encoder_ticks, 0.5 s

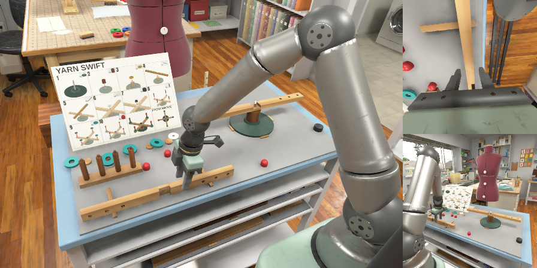R joints -13 30 22 116 -5 30 -53, 429 272 60, 0 17 -99, -100 1 0, 43. Torso joints 507. Base. Camera -119 496 714, 70 -36 -62, -42 -91 5
1902,2394,2299,3369,1990,2391,1440,43,507,0,0,2048

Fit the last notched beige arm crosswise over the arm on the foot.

1893,2420,2289,3372,1979,2363,1445,3,507,0,0,2048
